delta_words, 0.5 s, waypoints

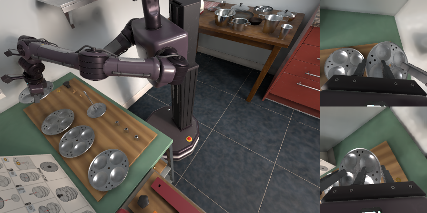R -747 499 630, -26 83 -49, -51 31 80, 43. L -674 498 518, -55 83 -4, -52 -30 80, 43. Base. Camera 1460, -7 77 63, 100 9 0

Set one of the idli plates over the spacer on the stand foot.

R right 1 up 1 near 2 tipaway 0 close 1 L up 1 tipaway 0 close 1 B499499514
